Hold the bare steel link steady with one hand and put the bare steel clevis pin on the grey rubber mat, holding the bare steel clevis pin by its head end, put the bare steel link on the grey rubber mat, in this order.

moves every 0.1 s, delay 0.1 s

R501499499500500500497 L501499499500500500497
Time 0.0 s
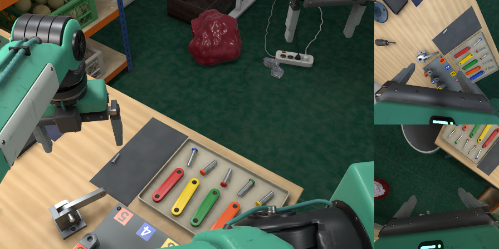C550 R565617403501600500401501487110e655585400 L455635349500600499599500511110e450569256

R496500496498502501500e497497499 L500499499500499500500
R489503492496504503492e495492497 L498499499499498500495
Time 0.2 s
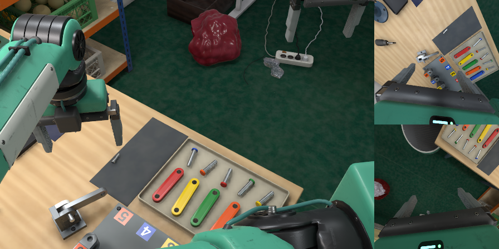C550 R565617403501600500401501488107e655585400 L455635349500600499599500512107e450569256

R478506486492507506500e489498499 L497499499498498499500
R466509480488512508491e482509503 L497499499498497499493
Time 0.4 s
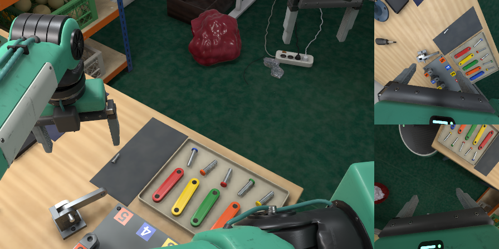C550 R562618401498600496400498492100e654583400 L454635349501600498599500513104e450568256

R456511476485515510500 L495500499498496499500
R452512474484516512492 L492500498497495499491
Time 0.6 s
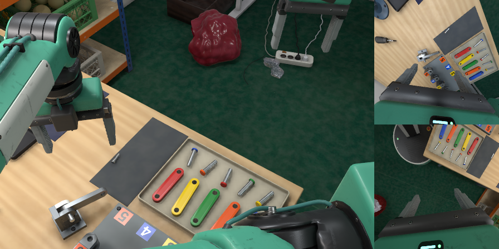C550 R553621396491599486400491502091e650585400 L453635349502600497599499516097e450568257

R451512473483516513500 L490500498496493499500
R450512472482517513491 L489499499495492499491
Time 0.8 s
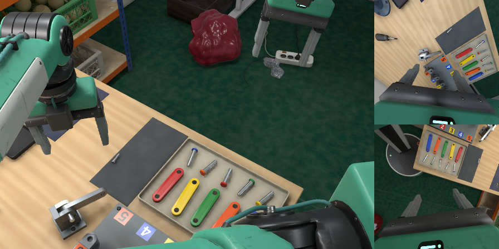C550 R543623391480595476403483515083e645589402 L451635349503600494598498520088e449568258

R449511473482517512500 L489499499495492498500
R449511473483517512492e479525502 L488499498494492498490
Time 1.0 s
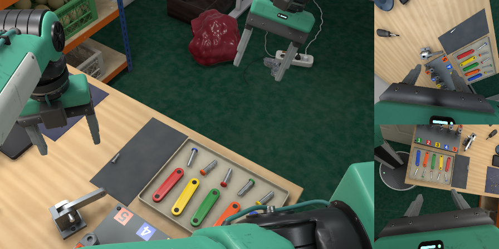C550 R532626385469589467407478530074e641595403 L448635349504599491597498526079e449567260

R449511473483517513500 L487500498494491498500
R450511474483517513491 L488500498495491498491
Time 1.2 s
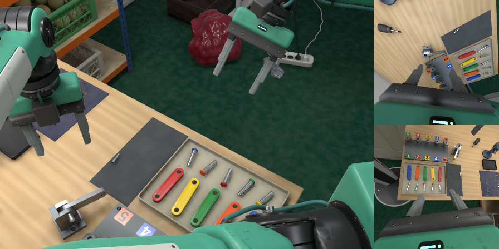C550 R520629379457581461414476544066e636601403 L445635349507599486595498532069e449567262

R451510476483517513500 L488499499495491498500
R450510475483517513492 L487499499494492498491
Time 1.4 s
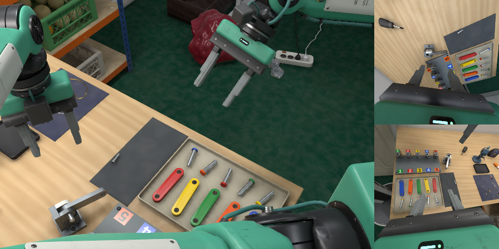C550 R506632373442569457425475561057e630610403 L442635348510598482592498540060e448566266

R450509476483517513500 L488499499495492498500
R451509477483516513491 L489500499495492498493
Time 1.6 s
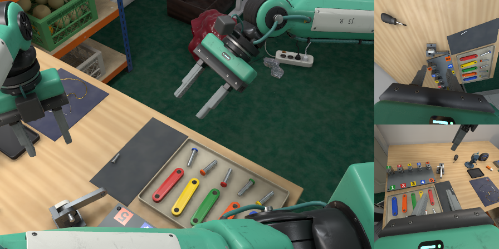C550 R498633369434561456433477570049e627613403 L439636348513597479590498544051e447566267

R451510476483517513500 L490499498495492498500
R451510477483517513493 L491499498495493499497
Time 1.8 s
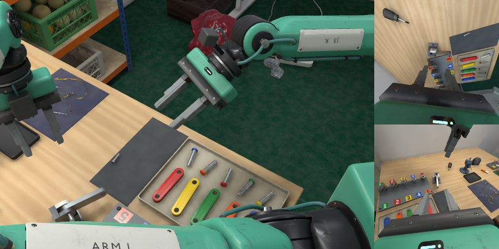C550 R484636363421546459447483583040e619620401 L436636348516596476586498551044e446566271

R455508479484516512500e471502488 L493499499497495499500
R460506482486515511500e469480486 L495499499498496499500
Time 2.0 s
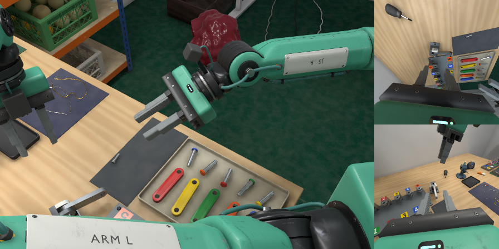C550 R476638359415537462455488589033e616622399 L435636348518595474584499554041e446566272

R466504483488512510497e465447479 L497499499498497500497
R476503486491508508500e465434473 L497499499498497500500
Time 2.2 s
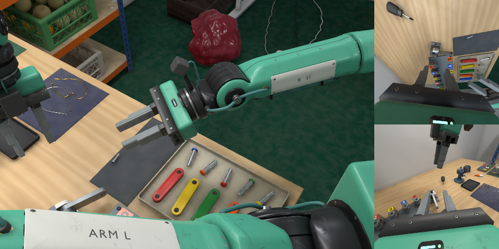C550 R468640356409527468466495594030e609618397 L434636348519594473583499556038e446566273

R486501494495506505500e473453476 L497499499
R494500498e488482488 L500499499
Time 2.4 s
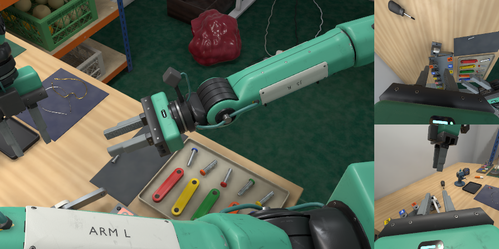C550 R463641353406521471471499596030e602603391 L432636348520594472581500558038e446566274

R500499500500502501500e496498497 L502498499500500500500
Re497502499
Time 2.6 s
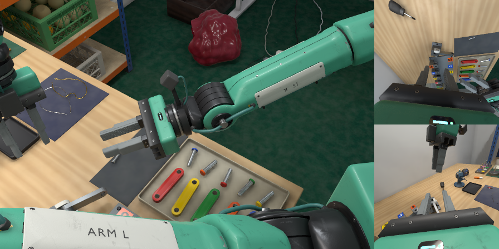C550 R462641353406519473473500596030e599598388 L432636348520594472581500558038e446566274

R502499499500500500500 L501499499
hold
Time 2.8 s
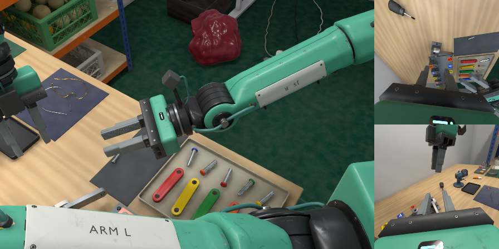C550 R462641353405519474473500596030e599598388 L433636348520594472581500558038e446566274

hold
hold
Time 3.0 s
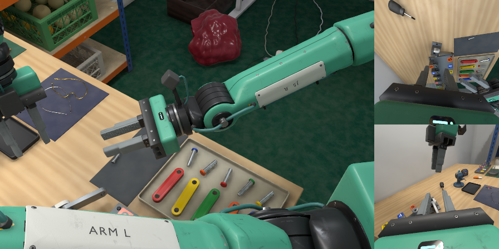C550 R462641353406519473473500596030e599599388 L432636348520594472581500558038e446566274

Re497499498
R502498497 L502498498
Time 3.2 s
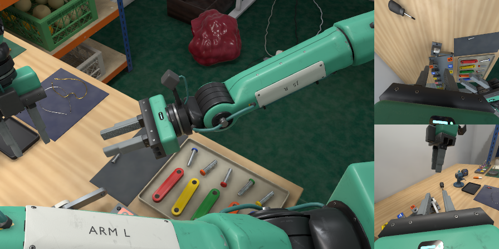C550 R462641354406519473473500596030e599598388 L432636348520594472581500558038e446566274

R503498496 L503497498
hold
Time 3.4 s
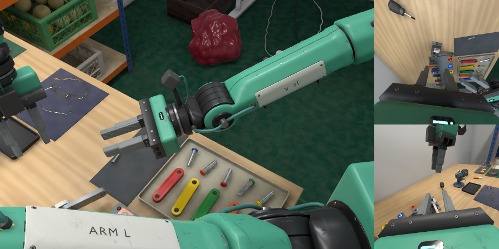C550 R462641353406519473473500596030e598597388 L432636348520594472581500558038e446566274

hold
L501499499
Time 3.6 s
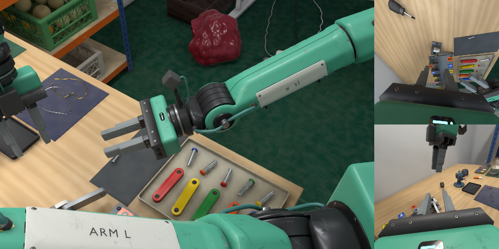C550 R462641353406519473473500596030e598596387 L433635348520594472581500558038e446566274

hold
R501500498 L501501498
R501505498e499513501 L501506499e500506503
